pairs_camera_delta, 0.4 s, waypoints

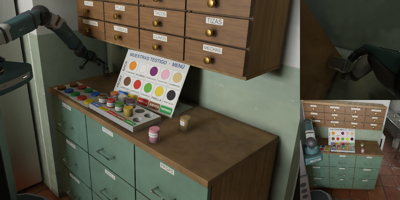R -293 -217 2067, 75 48 45, -30 -36 88, 53, tips 15 13 124, 21 81 125, 4 81 125. Base. Camera 1500, 0 -92 -38

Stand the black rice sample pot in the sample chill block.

position x=+0 y=+17 z=+7 rotation rx=+0.1 ry=+0.0 rz=-0.1 grip=-22 thumb thumb_x=+1 thumb_y=+13 thumb_z=-1 index index_x=+0 index_y=-9 index_z=+0 middle middle_x=+0 middle_y=-7 middle_z=+0 | base forward=+0 left=+0 turn_left=+0.0
